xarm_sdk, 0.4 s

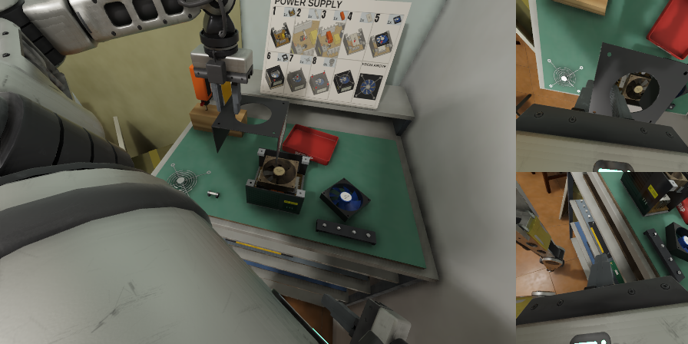R 232 -13 29, 17 76 -63, 86 20 47, 0. L 351 395 230, 0 0 -100, 49 -87 0, 31. Base. Head 44 51. Camera 95 53 506, 45 44 -78, 69 -72 0
right.set_servo_cartesian([231.6, -12.7, 29.3, 143.4, -38.4, 127.8])
right.set_gripper_position(0)
left.set_servo_cartesian([351.0, 395.3, 230.4, -180.0, 0.2, 29.3])
left.set_gripper_position(237)
base.move(0.0, 0.0, 0.0)
head.move(43.9, 51.0)

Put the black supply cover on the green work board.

right.set_servo_cartesian([231.5, -12.8, 29.3, 143.4, -38.4, 127.8])
right.set_gripper_position(1)
left.set_servo_cartesian([352.6, 466.8, 208.6, -180.0, 0.0, 29.4])
left.set_gripper_position(158)
base.move(-0.1, 0.1, 0.0)
head.move(43.8, 50.9)
